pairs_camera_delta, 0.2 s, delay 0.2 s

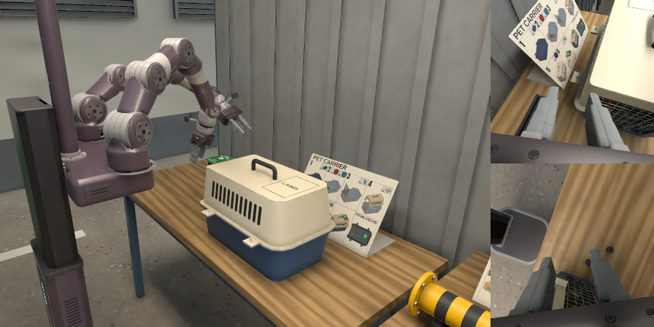R -193 -27 1502, -29 82 50, 39 -37 84, 45. L -3 -140 1611, 66 73 -19, -64 41 -65, 36. Base. Camera 780, 0 -94 -33

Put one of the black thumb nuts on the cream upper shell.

R: position x=+5 y=+66 z=+69 rotation rx=-0.8 ry=-7.7 rz=-15.0 | L: position x=-10 y=-3 z=+17 rotation rx=-0.1 ry=+0.0 rz=+0.0 | base forward=+0 left=+0 turn_left=+0.0
